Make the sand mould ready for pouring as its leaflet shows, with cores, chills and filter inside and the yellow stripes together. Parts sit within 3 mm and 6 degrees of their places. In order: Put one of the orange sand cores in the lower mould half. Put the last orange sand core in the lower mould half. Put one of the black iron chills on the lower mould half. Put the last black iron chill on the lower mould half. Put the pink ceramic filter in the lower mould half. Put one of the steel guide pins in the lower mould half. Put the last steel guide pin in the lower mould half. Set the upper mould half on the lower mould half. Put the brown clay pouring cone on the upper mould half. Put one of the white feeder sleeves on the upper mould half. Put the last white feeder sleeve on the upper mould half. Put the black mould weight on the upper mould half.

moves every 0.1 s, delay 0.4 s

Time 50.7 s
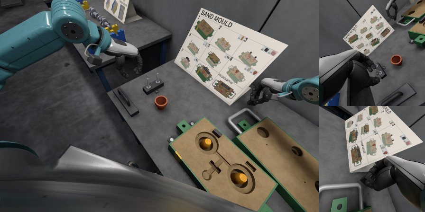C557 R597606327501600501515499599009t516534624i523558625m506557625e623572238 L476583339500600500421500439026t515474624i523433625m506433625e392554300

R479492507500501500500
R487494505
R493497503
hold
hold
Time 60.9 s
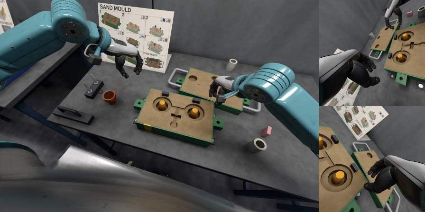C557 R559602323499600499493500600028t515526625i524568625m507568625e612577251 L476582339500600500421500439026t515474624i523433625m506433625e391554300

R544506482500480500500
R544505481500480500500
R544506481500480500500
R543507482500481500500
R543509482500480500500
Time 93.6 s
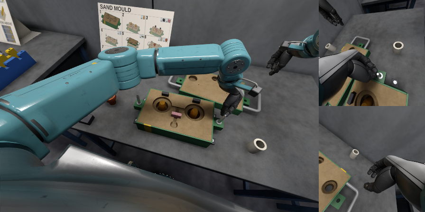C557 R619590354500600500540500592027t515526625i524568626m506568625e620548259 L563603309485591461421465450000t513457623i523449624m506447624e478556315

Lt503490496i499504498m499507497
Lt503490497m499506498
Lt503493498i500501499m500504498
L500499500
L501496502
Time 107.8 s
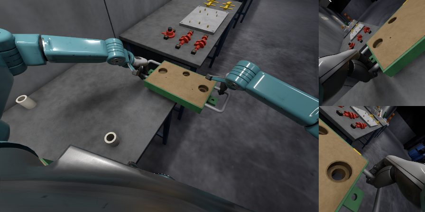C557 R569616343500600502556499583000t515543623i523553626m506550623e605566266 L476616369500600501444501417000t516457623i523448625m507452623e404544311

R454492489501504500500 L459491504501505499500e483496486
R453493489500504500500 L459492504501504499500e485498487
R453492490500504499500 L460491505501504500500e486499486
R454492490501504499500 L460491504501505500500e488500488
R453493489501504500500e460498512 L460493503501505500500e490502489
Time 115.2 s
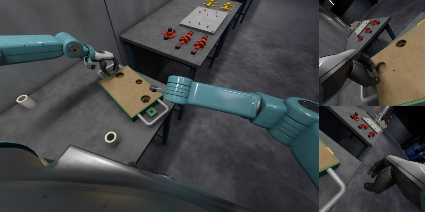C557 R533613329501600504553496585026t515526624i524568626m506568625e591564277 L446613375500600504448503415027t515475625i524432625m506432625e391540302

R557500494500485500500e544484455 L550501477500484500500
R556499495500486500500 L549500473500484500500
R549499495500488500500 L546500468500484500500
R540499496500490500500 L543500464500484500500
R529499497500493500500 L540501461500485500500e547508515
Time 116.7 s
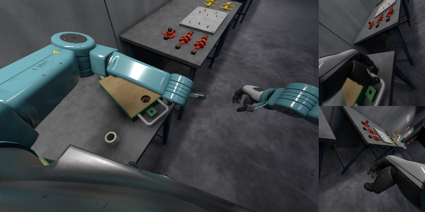C557 R585612324499600504509496599026t515526624i524568626m506568625e629552241 L514612327499600504528504404027t515475625i524432625m506432625e456552322

L502500498500499500500
hold
L500500500
hold
hold
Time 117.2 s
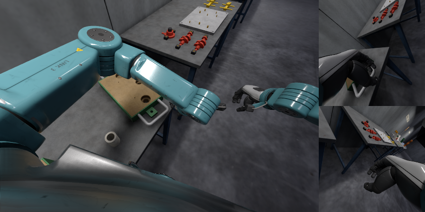C557 R585612324499600504509496599026t515526624i524568626m506568625e629552241 L520613318498600504539505408027t515475625i524432625m506432625e466549320

hold
R500501501 L500501501
R500501502 L500502501
L500502501
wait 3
B500498503
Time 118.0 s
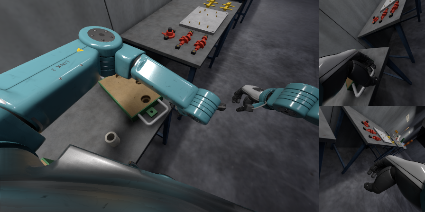C557 R585613324499600504509496599026t515526624i524568626m506568625e629552241 L520613318498600504538504408027t515475625i524432625m506432625e466549320

B500496508
B501493514
L500500500 B502490520
R500501500 B502486525
B502483530
B502481536
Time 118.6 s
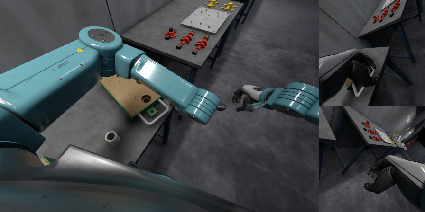C557 R585613324499600504509496599026t515526624i524568626m506568625e629552241 L520613318498600504538504408027t515475625i524432625m506432625e466549321

B503479542
B504476546
B504473551
B505471555
B505469560
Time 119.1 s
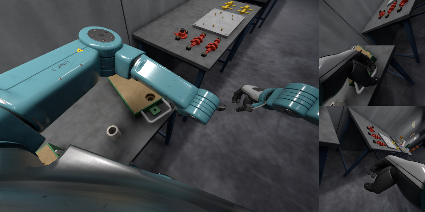C557 R585613324499600504509496599026t515526624i524568626m506568625e629552241 L520613318498600504538504408027t515475625i524432625m506432625e466549321

B506466564
B506464568
B506463571
B507462574
B507460576
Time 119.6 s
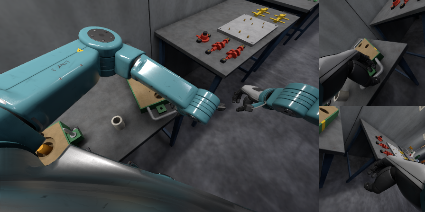C557 R585613324499600504509496599026t515526624i524568626m506568625e629552241 L520613318498600504538504408027t515475625i524432625m506432625e466549320

B507459579
B508458581
B508457583
B508456584
B508455585
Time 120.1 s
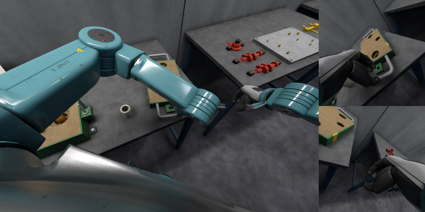C557 R585613324499600504509496599026t515526624i524568626m506568625e629552241 L520613318498600504538504408027t515475625i524432625m506432625e466549321

B508455585
B509455585
B509456585
B508456585
B508457584
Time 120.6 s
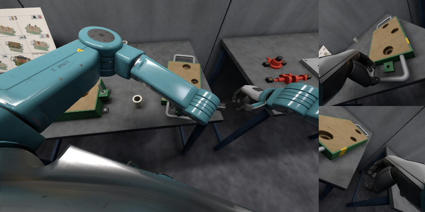C557 R585613324499600504509496599026t515526624i524568626m506568625e627552238 L520613318498600504538504408027t515475625i524432625m506432625e467549322

B508457582
B508458580
B507459578
B507461575
B506462572
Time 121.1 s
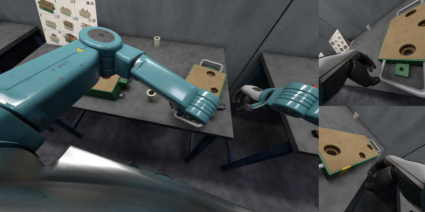C557 R585613324499600504509496599026t515526624i524568626m506568625e629552242 L520613318498600504538504408027t515475625i524432625m506432625e466549321

B506464569
B506466566
B506468562
B505470558
B504472553
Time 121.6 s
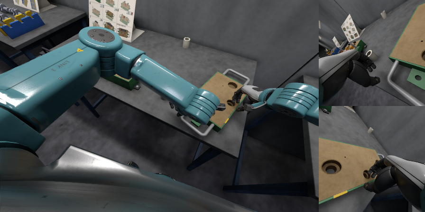C557 R585613324499600504509496599026t515526624i524568626m506568625e627552238 L520613318498600504538504408027t515475625i524432625m506432625e467549322

B503474549
B503477544
B503480539
B503483533
B502485528
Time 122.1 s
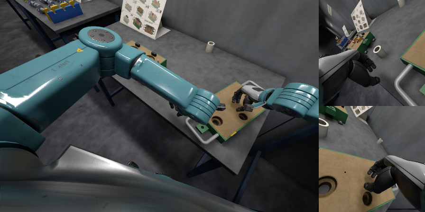C557 R585613324499600504509496599026t515526624i524568626m506568625e628552239 L520613318498600504538504408027t515475625i524432625m506432625e467549321

B501488522
B501491516
B501494511
hold
hold
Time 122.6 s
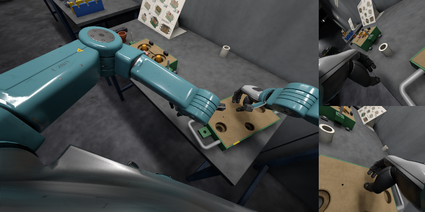C557 R585613324499600504509496599026t515526624i524568626m506568625e629552241 L520613318498600504538504408027t515475625i524432625m506432625e466549321

hold
hold
hold
R508499499500498500500 L509498497e509495498
R518499498500495500500 L519497493499500499500e520494494
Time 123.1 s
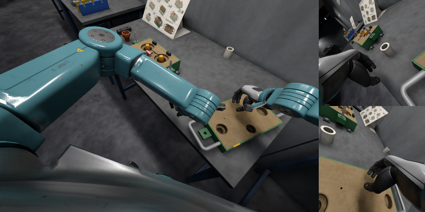C557 R585613324499600504509496599026t515526624i524568626m506568625e629552241 L520613318498600504538504408027t515475625i524432625m506432625e466549321

R533498497499492500500 L534495489e529499489
R544497496499489500500 L543496486498500499500e534513483
R550496495499487500500 L542501486498500499500e531520481
R553497495499487500500 L534507489498500499500e526518482
R554496496499486499500 L520511494e515514487
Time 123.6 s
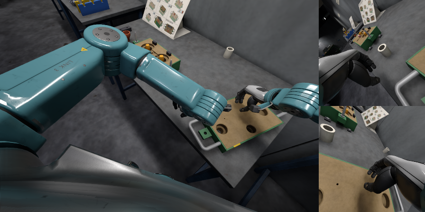C557 R590613324499600504504496600026t515526624i524568626m506568625e630551239 L525613316498600503538503408027t515475625i524432625m506432625e470548320

R553496495499486499500 L508512497500500499500e505512493
R551497495500486499500 L501509499
R549501495500487500500
R541507496499488500500
R530511498499491499500
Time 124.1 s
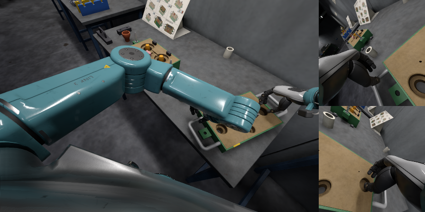C557 R619611321499600501479499598026t515526624i524568626m506568625e634545228 L542616311499600500539500408027t515475625i524432625m506432625e484556311

R516513499500494499500
R506512500500497499500
R501508499
R500503500
hold
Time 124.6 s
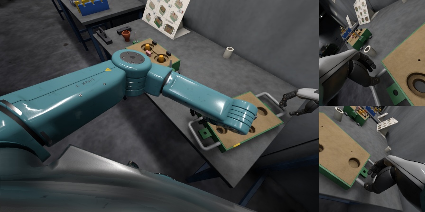C557 R637614320499600500463499593026t515526624i524568626m506568625e633548231 L542617311500600500539500408027t515475625i524432625m506432625e484557310

hold
hold
R500508500 L501508501e499510498
R500516500 L501516501e498518495
R500519500 L501519501e498518494
R500517501 L501517501e498515494
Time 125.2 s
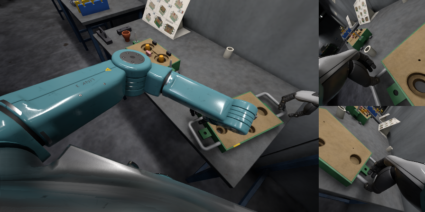C557 R638617319500600500461500592026t515526624i524568626m506568625e632550232 L542616311500600500539500408027t515475625i524432625m506432625e484557311

R499516500 L500515501e498515495
R500513500 L500513500e497512496
R501507500 L500508500e498508497
hold
hold
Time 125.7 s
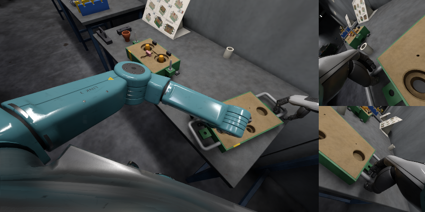C557 R638625319500600500461500592026t515526624i524568626m506568625e631553234 L542625312500600500539500408027t515475625i524432625m506432625e483565308

Rt500502500i500497500m500498500 Lt500495499i500502500m500502500
Rt500504500i500494500m500496500 Lt500493499i500504500m500504500
Lm500504500
Rt500504501i500494500m500496501 Lt500496500i500504500m500505500
Ri500494500m500496501 Lt500497500i500504500m500505500
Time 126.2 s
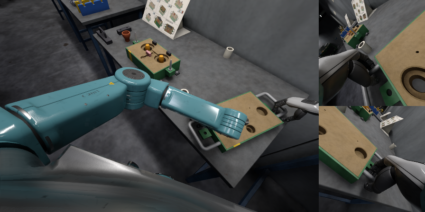C557 R638627319500600500461500592026t515527624i524567626m506567625e631554234 L542627312500600500539500408026t515474625i524432625m506433625e483567307

Rt500504500i500494500m500495500 Lt500497500i500504500m500505500
Rt500506500i500494500m500494500 Lt500497500i500504500m500505500
Rt500506500i499494500m500494500 Lt500497500i500504500m500505500
Rt500505500i499494500m500494500 Lt500497500i500504500m500505500
Rt500506499i499498499m500494499 Lt500496500i500504500m500505500
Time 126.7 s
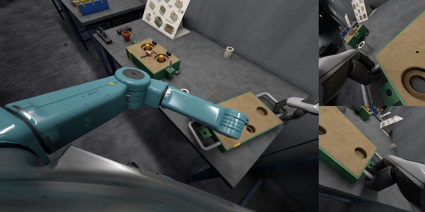C557 R638627319500600500461500592014t515532625i524559626m506562626e631554234 L542627312500600500539500408013t515467624i524438625m506440625e483567307

Rt500502499i499496498m500499499 Lt500496500i500505500m500505500
R500501499t501514495i497488496m500495497 Lt500496500i500505500
Rt503527488i496483492m499490494 Lt500501500i500505500
Rt505536482i495479490m499486492 Lt501491497i499503498m500503498
Rt505534483i495481491m499489494 Lt503478490i497509495m499509494
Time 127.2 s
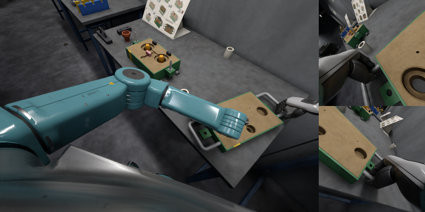C557 R638627320500600500461500592002t515537625i524555627m506552625e631554234 L542627312500600500539500408001t515462624i524445625m506448625e483567307

Rt504531484m500490494 Lt504467483i496514492m498513491
Lm499513492
Lt504472485
Lm498511493
hold
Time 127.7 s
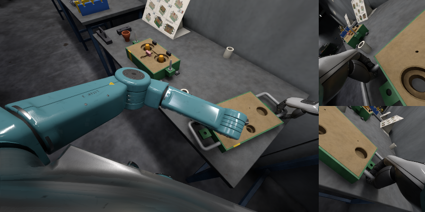C557 R638627319500600500461500592000t515541623i524552626m505548623e631554234 L542627311500600500539500408000t516458623i523449624m506452623e483568307

Lt503473486
Li498513494
hold
R500498500
R500497501 Lt502472486
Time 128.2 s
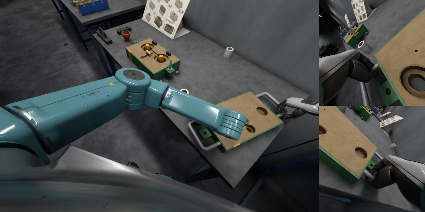C557 R638627319500600500462500592000t515542623i524552626m503548623e631554234 L542627311500600500539500408000t516457623i522449624m507453623e483568307

R500496501
hold
Rt503530485i494481491
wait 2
R499491500 L499492502
R498486499 L499486503
R494476496501503500500 L495477510500503500500
R489466493501507500500t504532483i493483492 L489468516500507499500t503471485i496514494m498512493
R478458490501509500500 L479465525501511499500e471469527
R470460491500511499500 L472460531501513500500e463462530
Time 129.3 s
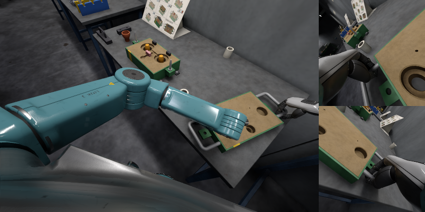C557 R638627319500600499462501592000t516541624i526551626m503548623e630554234 L541627311499600500539500408000t516457623i524448624m507453623e482568306

R465466492500513500500 L468462536501513500500e456465527
R463471492501513500500 L467468537500513500500e453472521
R461473492500513500500 L468473536500513500500e452476516
R460473492500513500500 L469473536500513500500e453477511
R459473493500513500500 L470473536500513500500e454480507
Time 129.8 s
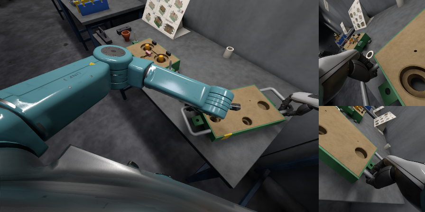C557 R627612315500600499479501598000t516541623i524552626m503548623e634545222 L531612325500600500521500402000t515456623i521447625m505452624e467554319

R458473493501513500500 L471473536501513499500e455484503
R457474493500513500500 L472473535501513499500e458485500
R456474493500513500500 L473473535501512500500e461485497
R456474494500513500500 L475472534500512500500e467485496
R457475495500512500500 L476473532500512499500e471487495
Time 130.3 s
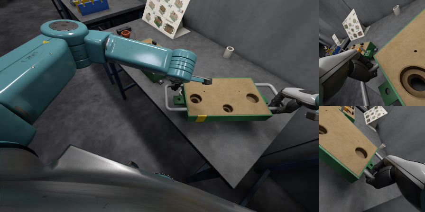C557 R607601311500600500502500600000t516542623i524552626m503548623e635541220 L516602343500600500497500400000t515456623i521447625m505452624e442545323

R461478495500511500500 L479476528501511499500e476489495
R465479496500510500500 L483477525501510499500e481490495
R472482496500508499500 L486480519501508500500e487491496
R477484496500506499500 L489482516501506500500e491492497
R483487497500504500500 L493485511501504499500e494494498
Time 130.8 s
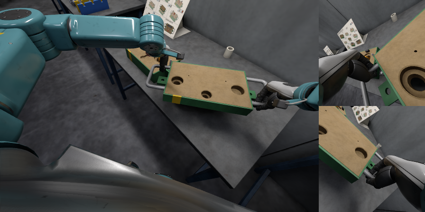C557 R587592309499600500523500597000t516542623i524552626m503548623e633541230 L504593359500600499477499403000t515456623i521447625m505452624e427540322

R489490497500503500500 L495487507501502499500e496496499
R495492497 L497490503e499497500
Le500497500
hold
hold
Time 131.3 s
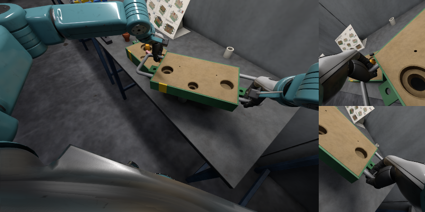C557 R574587308500600500535500594000t516542623i524553626m503548623e628539245 L498588368500600500465500406000t515456623i521447625m505452624e420537320

hold
B501502499
B504508496
B508517492
B513526488
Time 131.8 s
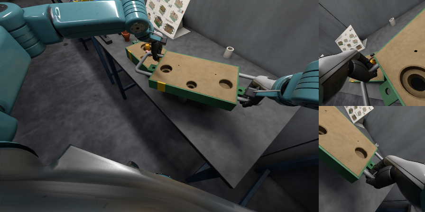C557 R573587308500600500536500593000t516542623i524553626m503548623e628539246 L498588369500600500464500407000t515456623i521447625m505452624e420537320

B517533485
B521540482
B524547478
B527552475
B530556474
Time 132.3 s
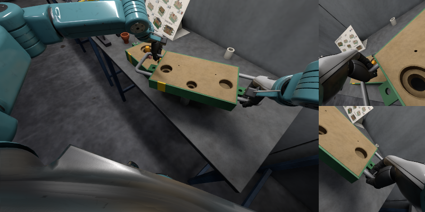C557 R573587308500600500536500593000t516542623i524553626m503548623e629539246 L498587369499600500464500407000t515456623i521447625m505452624e421537318

B531558473
B532560472
B532560471
B531559472
L500492499 B530557473
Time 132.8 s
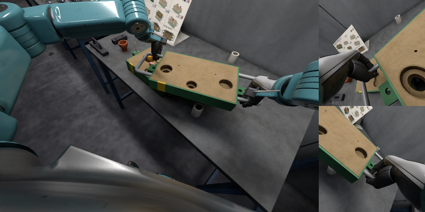C557 R573587308500600500536500593000t516542623i524553626m503548623e628539246 L498588369499600500465500407000t515456623i521447625m505452624e420537320

B528554475
B526550477
B523544479
B519537482
B515529486
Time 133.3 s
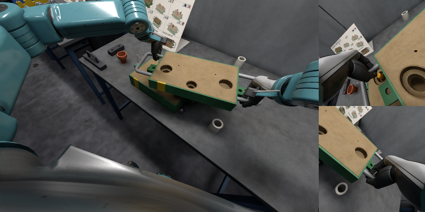C557 R573587308500600500536500593000t516542623i524553626m503548623e628539246 L498588369500600500465500407000t515456623i521447625m505452624e420537319

B511521490
B507513494
hold
hold
hold
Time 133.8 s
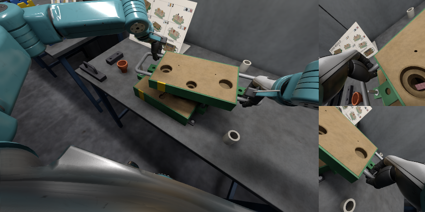C557 R573587308500600500536500593000t516542623i524553626m503548623e628539246 L498588369500600500465500406000t515456623i521447625m505452624e420537319

hold
hold
hold
hold
R499493497500500500500 L499492498500500500500
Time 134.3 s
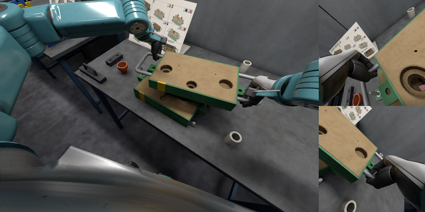C557 R573587308500600500536500593000t516542623i524553626m503548623e627539246 L498587369500600500464500407000t515456623i521447625m505452624e420537320

R494493498500501500500 L496491501500501500500
R487493498500503500500 L493491506501503500500
R477493498500505500500 L489490512501505499500
R468493497501507500500 L485491516501506499500
R460494498501508499500 L481491520501508500500
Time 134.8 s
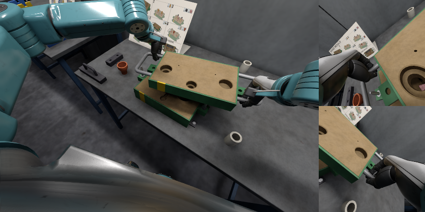C557 R572587308499600500536500593000t516542623i524553626m503548623e627539247 L497588369499600500463499407000t515456623i521447625m505452624e420537320

R456495498500509499500e462495546 L480493521500509500500
R458498498500509500500e460486541 L482496520500509499500
R465501497500508500500e464481532 L486499517501508499500
R477505497500506500500e472483521 L493502511501506500500
R487507496500504500500e482487512 L498505505501504500500
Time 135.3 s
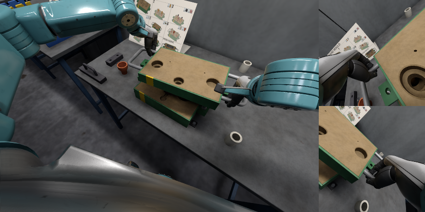C557 R556587308499600501548500588000t516542623i524553626m503548623e614539265 L490587378499600500452500412000t515456623i521447625m505452624e416538318

R495506496e491493505 L501504501
R499502497e498498501 L501500499
R500498498500500500500e500499500 L500495498
Re499498500 L500494498
Re499497500 L500492498
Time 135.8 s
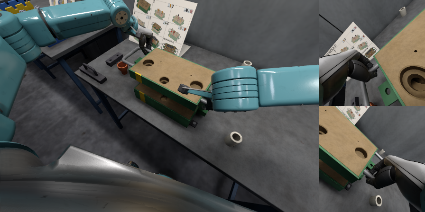C557 R544592308499600501557500582000t516542623i524553626m503548623e602534275 L486593384499600500443500418000t515456623i521447625m505452624e416541318

Re501496499
hold
hold
hold
R500494497
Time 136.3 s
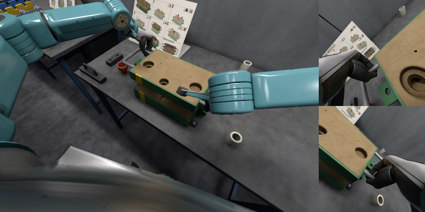C557 R544593308499600501557500582000t516542623i524552626m503548623e602534276 L486594384499600500443500418000t515456623i521447625m505452624e416541318

R500494496
R500494495
hold
hold
hold
R501495498 L499493499
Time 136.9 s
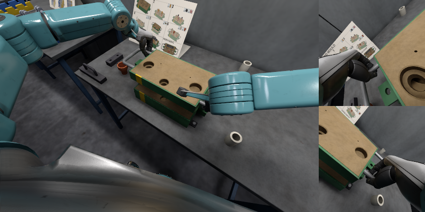C557 R544594307499600501557500582000t516542623i524553626m503548623e602535276 L486594384499600500443500418000t515456623i521447625m505452624e416541318

R501496498501500499500 L499494500
R501496498e500498500 L498495500501500499500
R500496499500499499500e497498501 L498494500
R500497499500499499500e498498501 L498495500
R500498498e500499500 L499496500
R500498497e499499500 L499497499
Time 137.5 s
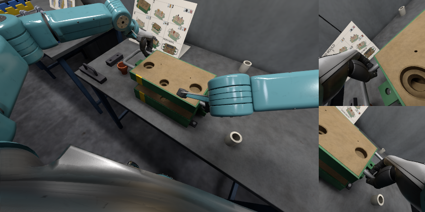C557 R545595307500600501557499582000t516542623i524553626m503548623e602535276 L486595384500600501443500418000t515456623i521447625m505452624e416542318

R500499497e499500500 L499497499
R500500497e500500500 L498498499
R501499498e499500500 L499498499
R501499497e499500500 L499498499
R500499497e499500500 L499498499
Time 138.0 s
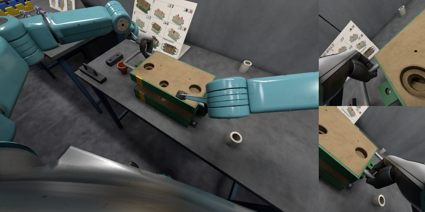C557 R544597308500600501557499582000t516542623i524553626m503548623e601536276 L486596384500600501443501418000t515456623i521447625m505452624e416542318

R500499497e499500500 L499498499
R500499497e499500500 L499498499
R500500497e499501500 L499498499
R500499498e499500500 L499497500
R500499497e499500500 L499498499
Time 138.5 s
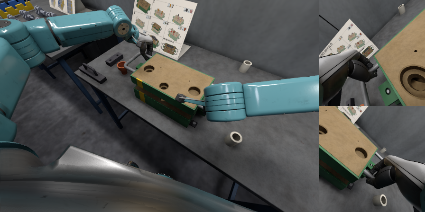C557 R544600308500600501557499582000t516542623i524553626m503548623e601538276 L486600384500600501443501418000t515456623i521447625m505452624e416544318

R501499497e499500500 L499498499
R501500497e499500500 L499498499
R501499498e499500500 L499497500
R500499497e499500500 L499497499
R500499497e499501500 L498498499
